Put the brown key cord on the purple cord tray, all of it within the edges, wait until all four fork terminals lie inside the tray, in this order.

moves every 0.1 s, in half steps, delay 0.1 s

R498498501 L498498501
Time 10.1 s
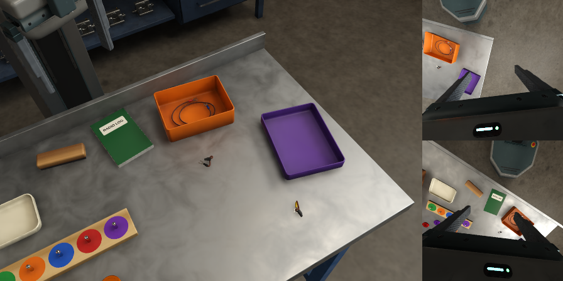C554 R434617377500600500562500578128e360564336 L544608432500600500562500578128e509557508

B503503500
B512511500
B522522500
B532531500
B538537500
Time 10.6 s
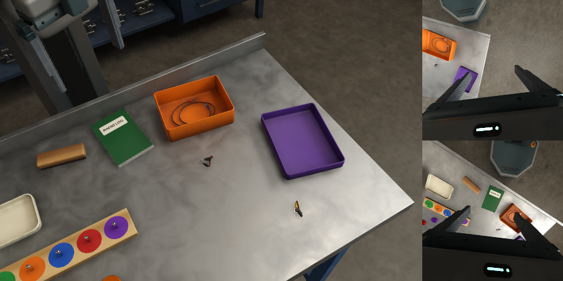C554 R445617378500600500563500578128e373564338 L555608432500600500562500578128e521557509

B541539500
B539538500
B534533500
B526526500
B516516500
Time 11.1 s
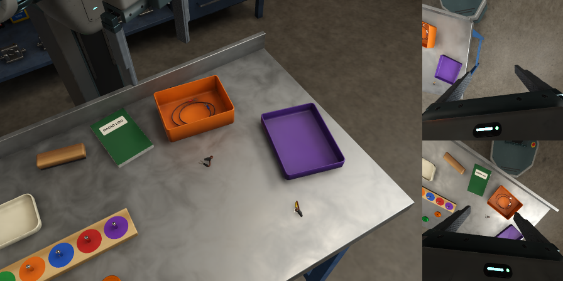C554 R474617381499600500563500578128e399563340 L584609436499600500562500578128e548557512

hold
hold
R491514501500500500460 L490494499 B500500500
R499536506500500500460
R506566510500498500460
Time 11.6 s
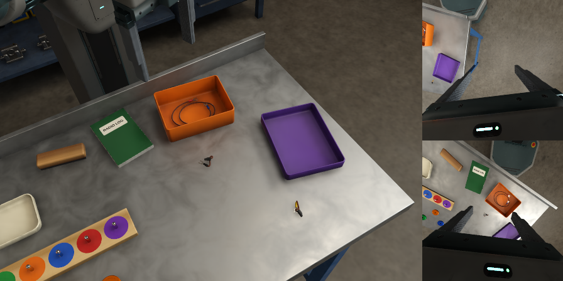C554 R474618381500600500563500578098e401564340 L584607436500600500563500578128e550557512

R506588513500498500460
R498602515500498500460e513546483
R495608515501500497485e514548484
R497608514e514550484
R499602513e516552485
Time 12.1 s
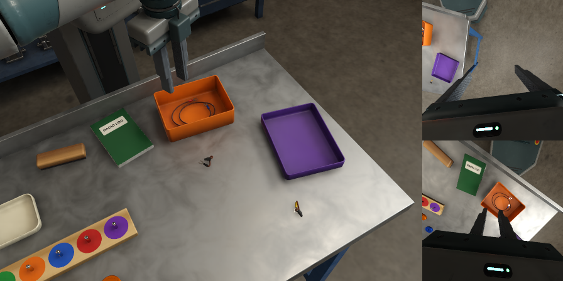C554 R475641384500600500562500578032e405574337 L585608436500600500562500578128e551557512

R499582510500498500500e516544488
R499560506e514536491
R498532504e506520494
hold
hold
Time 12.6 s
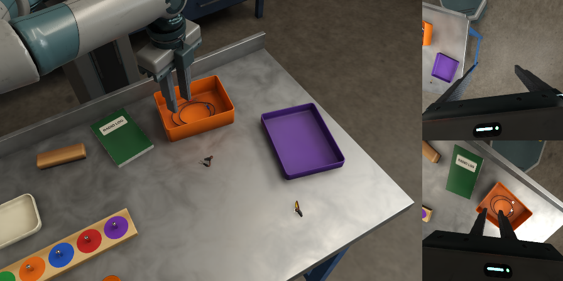C554 R475653385500600500561500579032e407580335 L586608436500600500562500578128e551557512

hold
hold
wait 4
R496512500500500500497
R493532500500502500500
R492556498
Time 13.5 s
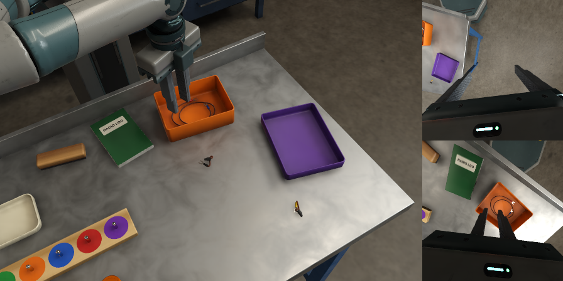C554 R475655385500600500561500579029e407580335 L585608436500600500562500578128e551557512

R493570500
R496568500
R498556501e508530495
R498540501
R499528503
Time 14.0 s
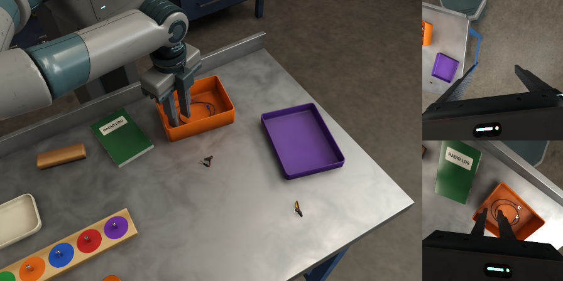C554 R474668385500600500562500578029e408588333 L586608436500600500562500578128e551557512

R498518501
hold
hold
hold
R498496501500500500471
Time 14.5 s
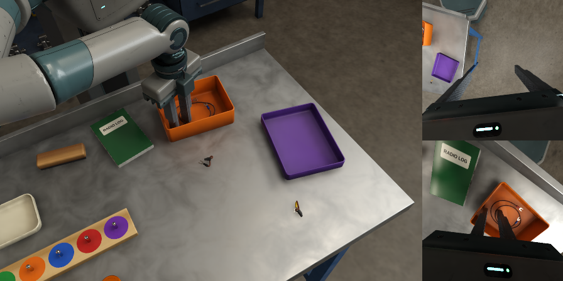C554 R474671385500600500562500578029e408590333 L585608436500600500562500578128e551557512

R498494501
hold
hold
hold
hold
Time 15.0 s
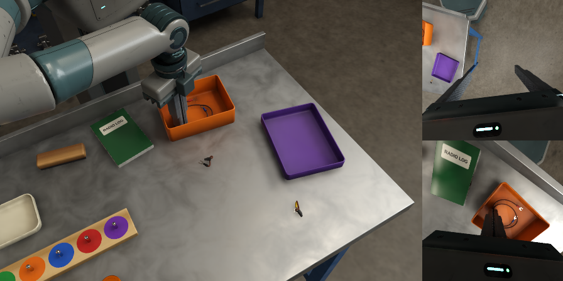C554 R474671385500600500562500578002e408590333 L586608436500600500562500578128e551557512

hold
hold
R500484504
R503468508
R506446510
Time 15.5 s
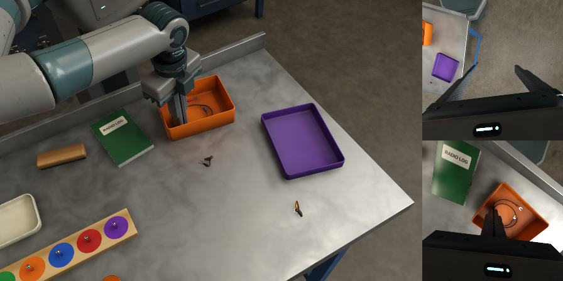C554 R474668385500600500562500578002e408589333 L585608436500600500562500578128e551557512

R509436514
R507438515e506464510
R505450511e506468510
R502468506
hold
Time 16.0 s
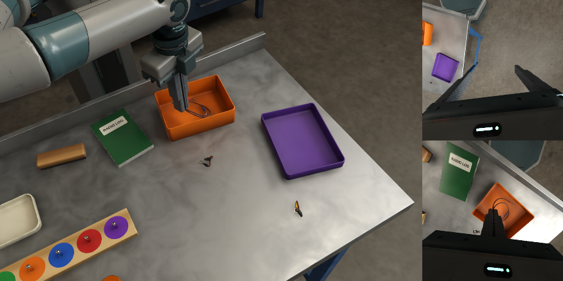C554 R476658387500600500562500578002e409583335 L586608436500600500562500578128e551557512

hold
hold
hold
hold
R503480505
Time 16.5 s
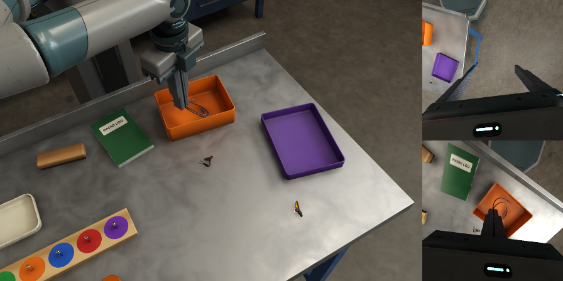C554 R476657387500600500562500578002e409581335 L586608436500600500562500578128e551557512

R509458506
R521426508500498500500
R530402507500496500500
R547388503500492500500e530446528
R561390499499492498500e540446534
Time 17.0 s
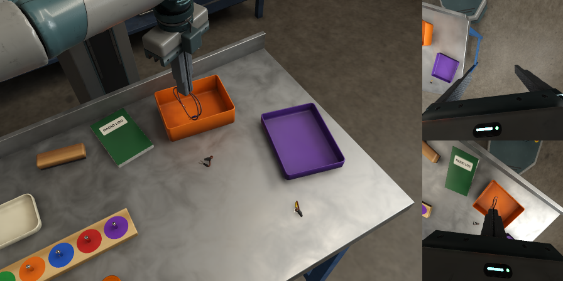C554 R481641388500600500561500580002e412574338 L585608436500600500562500578128e551557512

R585412491499490498500e559460536
R605442483499490498500e575482536
R621476478500490500500e590502538
R628500474499492498500e596514539
R628512471499492498500e597522541
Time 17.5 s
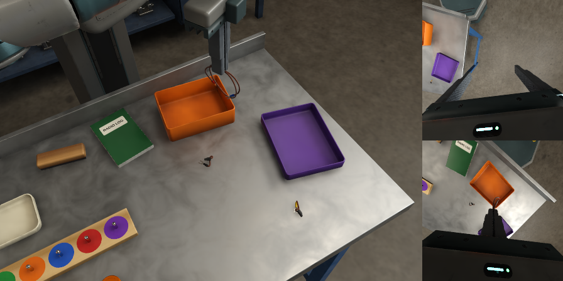C554 R504630384499600501555500584002e428569347 L586608436500600500562500578128e551557512

R628516471498492497500e597526545
R627518469498492497500e598530549
R627520469498492497500e600532557
R624518471498492497500
R618518473498492497500
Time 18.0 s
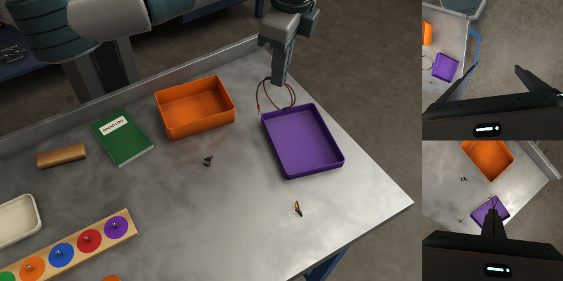C554 R532633378499600501550499587002e449575358 L586608436500600500562500578128e551557512

R595514478
R568510483496496498500
R536506489
hold
hold
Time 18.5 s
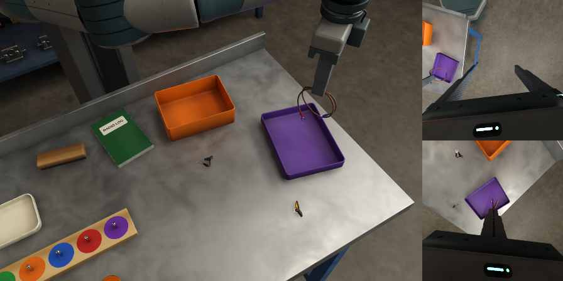C554 R546636374500600500547500588002e461578368 L586608436500600500562500578128e551557512

hold
L497498499
R498498501
hold
hold
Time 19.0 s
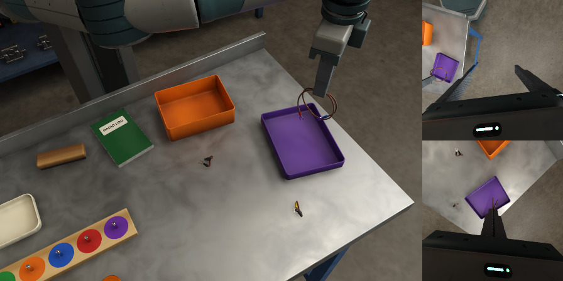C554 R546636374500600500547500588002e461578368 L586608436500600500562500578128e551557512

hold
hold
hold
R496516498
R493536493
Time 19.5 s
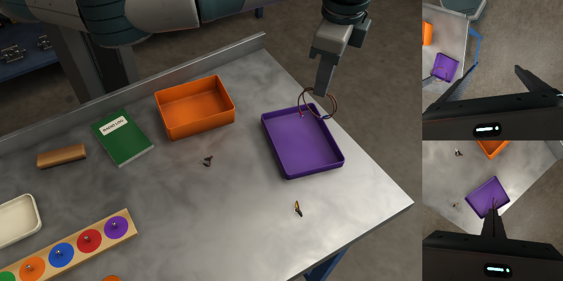C554 R546636374500600500547500588002e461579368 L586608436500600500562500578128e551557512

R487562482
R481576470502500499500
R474578455
R469572447
R467566445
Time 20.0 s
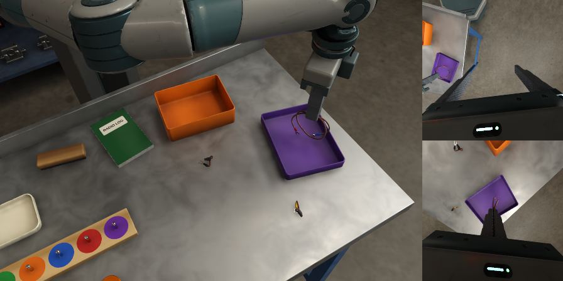C554 R543650369501600500547500588002e458585362 L586608436500600500562500578128e551557512

R472564452
R477566460
R481566470
R486562478e495534489
R488550484e501524494
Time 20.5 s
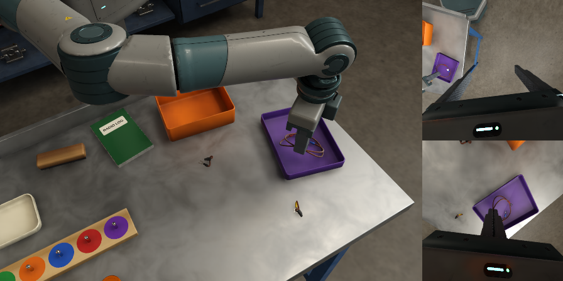C554 R538665359500600500547500588002e453594355 L586608436500600500562500578128e551557512

R493532493e504516500
Re506514501
hold
hold
hold
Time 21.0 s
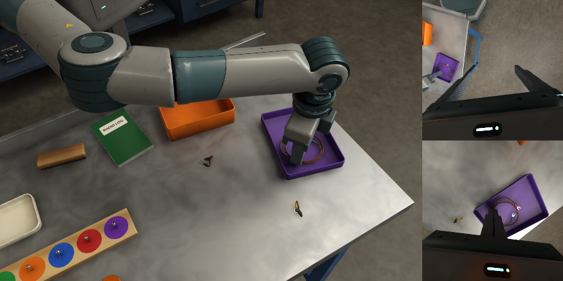C554 R538670358501600500547500588003e452597353 L586608436500600500562500578128e551557512

R498498501500500500521
hold
hold
hold
hold
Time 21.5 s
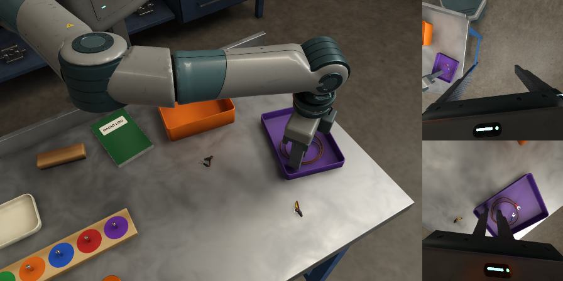C554 R538670358500600500547500588024e452597353 L586608436500600500562500578128e551557512

hold
R496480500
R493462500500504500500
R481438500500520500500
R467426500500540500500
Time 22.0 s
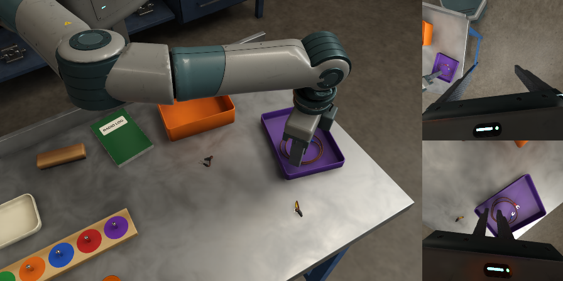C554 R537665358500600500550500587024e451594353 L586608436500600500562500578128e551557512

R438436496500556500500
R414458495500562500500
R391482493500564500500
R381494492503564501500e399482446
R377498493503566501500e395480450
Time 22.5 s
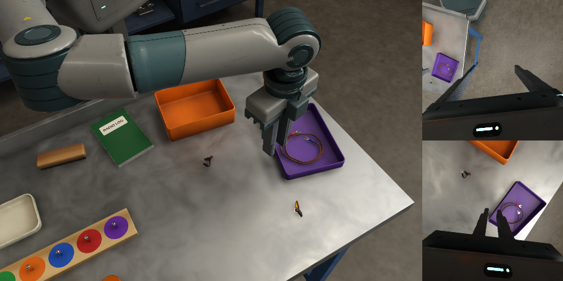C554 R522657357501600499580500561024e439587346 L586608436500600500562500578128e551557512

R376500495503564501500
R381498495501562502500
R389500497501556502500
R411500497501546502500
R434500497501534502500
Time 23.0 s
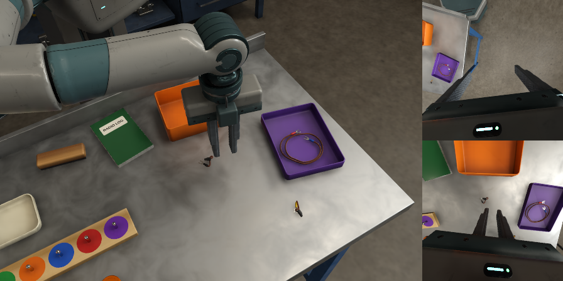C554 R497657356501600499598499519024e415583336 L585608436500600500562500578128e551557512

R461500499501520502500
hold
hold
hold
R495516508501506502530
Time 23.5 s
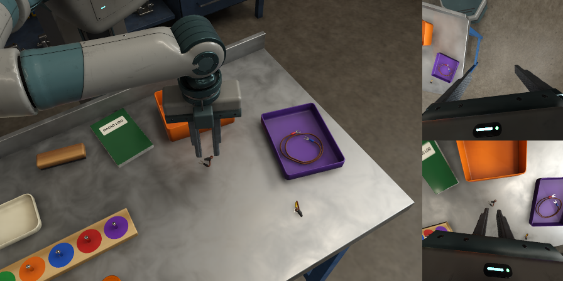C554 R491657355501600500600499507024e408583334 L586608436500600500562500578128e551557512

R492534514500514500500
R490556521500520500500
R490564521500522500500
R492562517500516500500e510526496
R495552510e508520497
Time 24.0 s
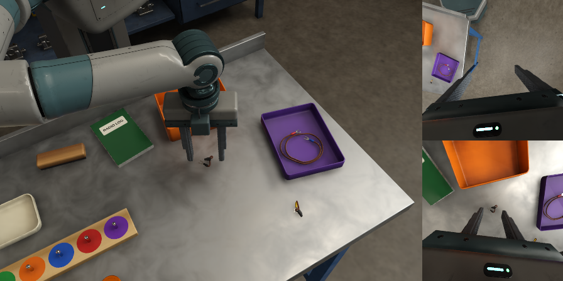C554 R489667358500600500600500496054e408587334 L586608436500600500562500578128e551557512

R498532504
hold
hold
hold
R498500501500500500460
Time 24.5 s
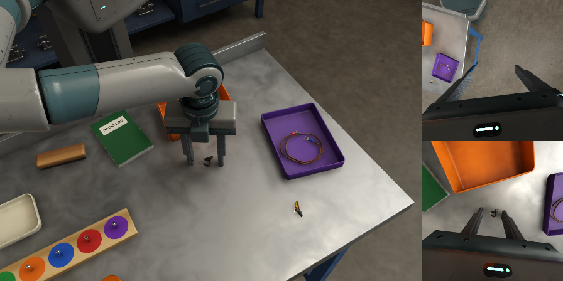C554 R489672359500600500600500494054e409589333 L585608436500600500562500578128e551557512

R498500501500500500460
R498500501500500500464
hold
hold
R498502501
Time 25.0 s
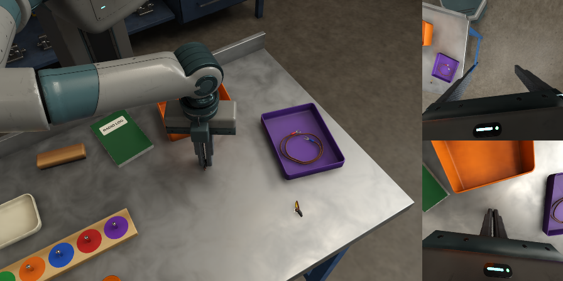C554 R489672359500600500600500494005e409589333 L585608436500600500562500578128e551557512

hold
hold
R499484503
R504462502
R519432504
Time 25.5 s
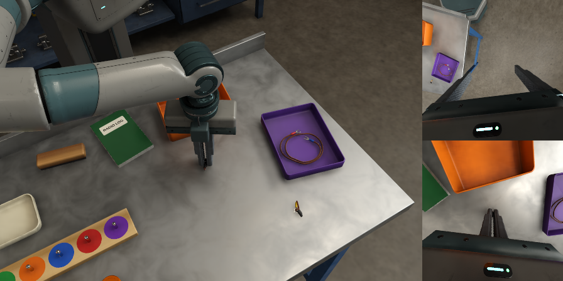C554 R489670359500600500600500494006e409588333 L586608436500600500562500578128e551557512

R539416506
R571430512
R601460514
R621486516e616498545
R629496517e621502553
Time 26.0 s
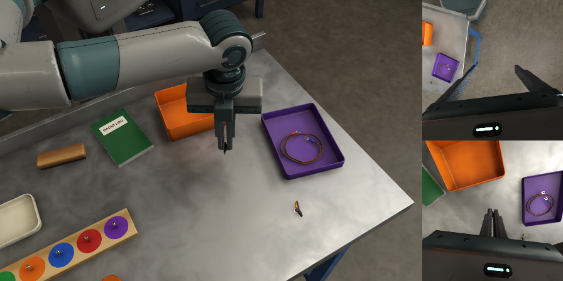C554 R503658360500600500600500494005e418583337 L585608436500600500562500578128e551557512

R629498517
R628498519
R624500516
R617502516
R595500511
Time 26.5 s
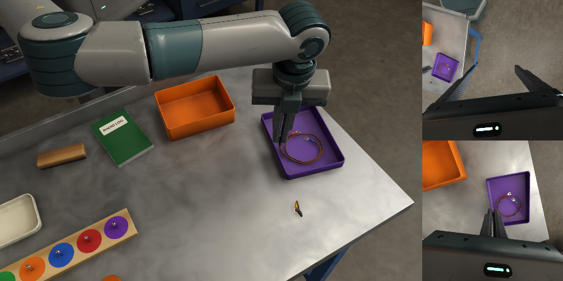C554 R530658364499600501600501494005e444585350 L586608436500600500562500578128e551557512

R567500509
R536498505
hold
R503498501
hold
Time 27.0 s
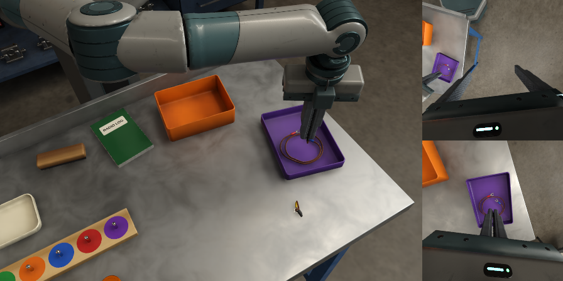C554 R542658365500600500600500494004e457588360 L586608436500600500562500578128e551557512

hold
hold
hold
hold
R494498499
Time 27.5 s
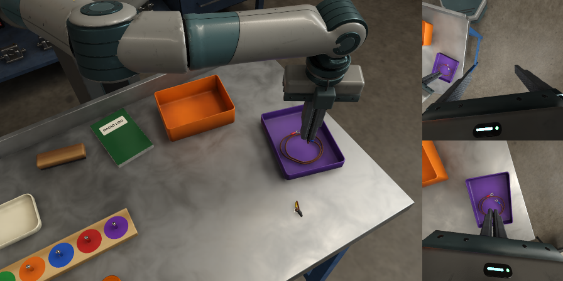C554 R542658365500600500600500494004e457588360 L586608436500600500562500578128e551557512

hold
hold
hold
hold
R497512499
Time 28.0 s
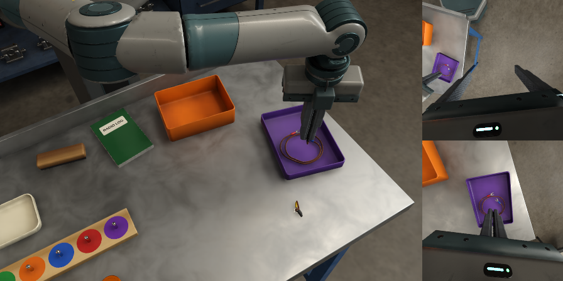C554 R542658365500600500600500494004e456588359 L586608436500600500562500578128e551557512

R496526500
R496542500
R496548500
R497546499
R497538499
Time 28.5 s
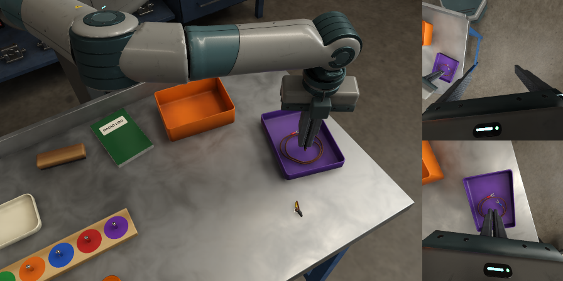C554 R542667365500600500600500494004e457592358 L586608436500600500562500578128e551557512

R496524500
hold
hold
hold
R498498501500500500518
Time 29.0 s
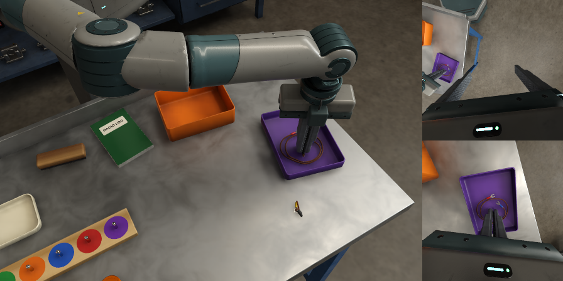C554 R542670365500600500600500494004e457594358 L586608436500600500562500578128e551557512

hold
hold
hold
hold
hold
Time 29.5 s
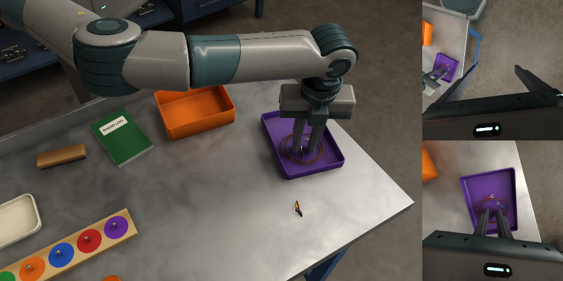C554 R542670365500600500600500494022e457594358 L586608436500600500562500578128e551557512

hold
R497482499
R497462495
R495436482502494499500
R491424463502488499500
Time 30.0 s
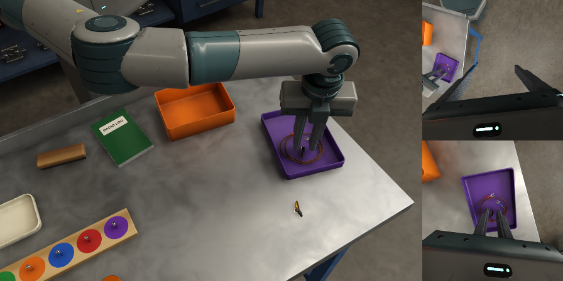C554 R542666364500600500600500494022e457593358 L586608436500600500562500578128e551557512

R485438431500482500500
R479462404500482500500
R477486385500482500500
R476496380500482500500
R478498384499482498500
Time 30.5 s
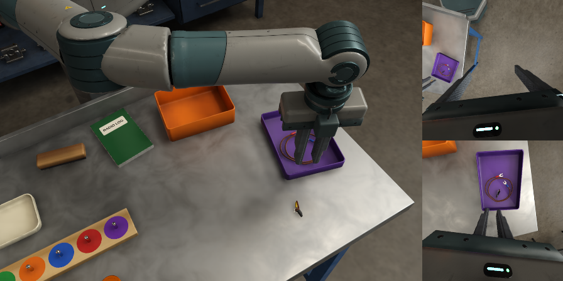C554 R538657344500600501600500508022e453591356 L586608436500600500562500578128e551557512

R479496392497484499500
R481498415497488499500
R485498439497490499500
R490500466
R495498484
